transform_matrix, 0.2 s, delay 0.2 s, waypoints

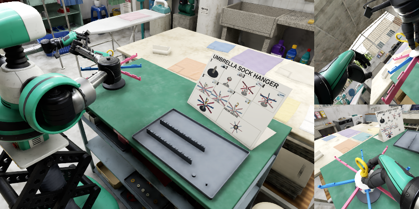R 551 139 1003, 63 24 -74, 35 -94 0, 20, tips 14 27 124, 23 62 126, 7 62 125, -10 43 56, -22 42 51. L 541 334 1074, 83 -18 -52, -42 41 -81, 18, tips 15 -30 125, 24 -63 125, 6 -63 125, -10 -40 66, -21 -39 60. Base. Camera -176 -811 1578, 61 50 -61, 63 -77 0
right matrix: 0.693 0.351 0.630 0.551 0.260 -0.936 0.235 0.139 0.673 0.001 -0.740 1.003; gripper: 0.020; thumb: 0.014 0.027 0.124; index: 0.023 0.062 0.126; middle: 0.007 0.062 0.125; ring: -0.010 0.043 0.056; little: -0.022 0.042 0.051
left matrix: -0.357 -0.419 0.835 0.541 -0.895 0.409 -0.177 0.334 -0.267 -0.810 -0.522 1.074; gripper: 0.018; thumb: 0.015 -0.030 0.125; index: 0.024 -0.063 0.125; middle: 0.006 -0.063 0.125; ring: -0.010 -0.040 0.066; little: -0.021 -0.039 0.060
base: 0.000 0.000 0.000

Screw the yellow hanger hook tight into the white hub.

right matrix: 0.700 0.342 0.627 0.554 0.255 -0.940 0.229 0.138 0.667 0.000 -0.745 1.000; gripper: 0.024; thumb: 0.014 0.024 0.125; index: 0.022 0.065 0.126; middle: 0.007 0.065 0.125; little: -0.021 0.042 0.051
left matrix: -0.361 -0.424 0.831 0.543 -0.895 0.408 -0.181 0.334 -0.262 -0.809 -0.526 1.073; thumb: 0.014 -0.030 0.125; little: -0.021 -0.040 0.058
